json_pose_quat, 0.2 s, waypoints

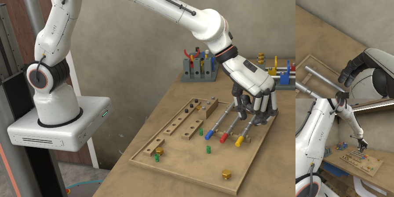R 744 13 56, -10 2 -99, 97 -22 -10, 21, tips 21 45 177, 33 87 178, 9 88 178, -14 57 94, -31 56 85. Base. Camera 798 -847 541, -36 83 -42, 93 34 -13
{"arm": {"position": [0.744, 0.013, 0.056], "rotation": [0.040, -0.780, -0.624, 0.031], "gripper": 0.021, "thumb": [0.021, 0.045, 0.177], "index": [0.033, 0.087, 0.178], "middle": [0.009, 0.088, 0.178], "ring": [-0.014, 0.057, 0.094], "little": [-0.031, 0.056, 0.085]}, "base": [0.000, 0.000, 0.000]}

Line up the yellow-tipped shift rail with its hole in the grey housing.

{"arm": {"position": [0.743, 0.013, 0.045], "rotation": [0.039, -0.780, -0.624, 0.031], "middle": [0.009, 0.087, 0.178], "little": [-0.030, 0.056, 0.085]}}
